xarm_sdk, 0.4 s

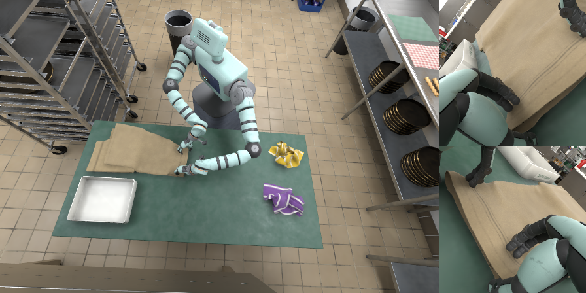R 471 208 19, 12 11 -99, 95 -29 8, 40, tips 13 13 105, 17 66 106, 3 66 105. L 566 310 20, 7 -6 -100, -72 69 -9, 39, tips 13 -13 104, 18 -65 105, 4 -66 105. Base. Camera 687 675 1147, -32 -29 -90, -76 64 7
right.set_servo_cartesian([471.3, 208.1, 19.5, 175.5, -8.1, 73.6])
right.set_gripper_position(424)
right.move_thumb(12.9, 13.2, 104.6)
right.move_index(17.2, 66.2, 105.8)
right.move_middle(3.5, 65.6, 105.5)
left.set_servo_cartesian([566.1, 309.8, 20.4, -174.6, 0.1, -134.0])
left.set_gripper_position(414)
left.move_thumb(12.6, -13.5, 104.3)
left.move_index(17.7, -65.1, 105.3)
left.move_middle(3.8, -65.6, 105.1)
base.move(0.0, 0.0, 0.0)

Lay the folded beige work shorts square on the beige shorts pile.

right.set_servo_cartesian([471.5, 208.9, 15.7, 174.9, -8.8, 73.8])
right.move_thumb(13.1, 13.2, 104.6)
right.move_index(18.2, 65.1, 104.8)
right.move_middle(3.4, 65.5, 105.5)
left.set_servo_cartesian([566.1, 309.8, 15.8, -174.2, 0.0, -133.7])
left.set_gripper_position(419)
left.move_thumb(12.7, -12.8, 104.3)
left.move_index(17.7, -65.3, 105.3)
left.move_middle(3.8, -65.1, 104.7)
